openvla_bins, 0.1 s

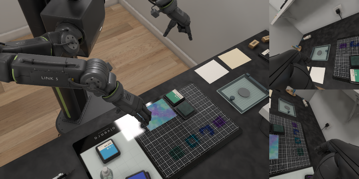R -6 78 732, 0 62 79, 98 17 -13, 81, tips 13 -10 103, 18 89 104, 3 90 105, -11 90 102, -24 88 86. L 167 -205 886, 0 62 79, -98 -17 13, 61, tips 13 11 103, 13 -89 104, 5 -37 63, -8 -34 56, -18 -33 50. Camera 863, 0 -62 -79

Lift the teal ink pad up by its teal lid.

128 132 133 128 128 128 255 128 128 128 128 128 128 128 128 128 128 128 128 128 128 128 128 132 133 128 128 128 192 128 128 128 128 128 128 128 128 128 128 128 128 128 128 128
